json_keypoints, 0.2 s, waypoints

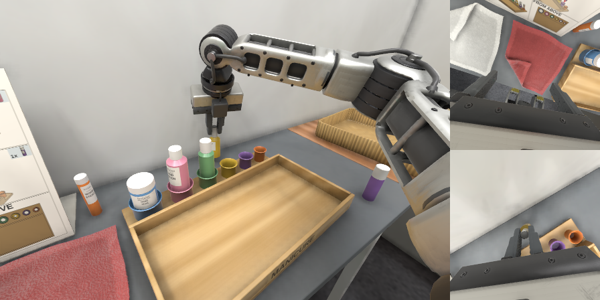R 546 -267 102, 33 -9 -94, -28 -96 0, 15. L 328 164 200, 0 0 -100, 16 -99 0, 110. Base. Head -31 31. Camera 118 -46 325, 74 -44 -51, -51 -86 0
{"right": {"points": [507.1, -255.7, 214.8, 551.3, -249.8, 102.0, 541.4, -283.7, 101.8]}, "left": {"points": [327.2, 163.9, 319.7, 338.0, 99.5, 199.9, 317.1, 227.8, 199.6]}, "base": [0.0, 0.0, 0.000], "head": [-0.534, 0.539]}

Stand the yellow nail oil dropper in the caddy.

{"right": {"points": [487.4, -253.4, 250.7, 531.2, -249.3, 137.9, 522.4, -279.5, 137.8]}, "left": {"points": [326.8, 163.9, 320.0, 337.6, 99.5, 200.1, 316.8, 227.8, 199.8]}}
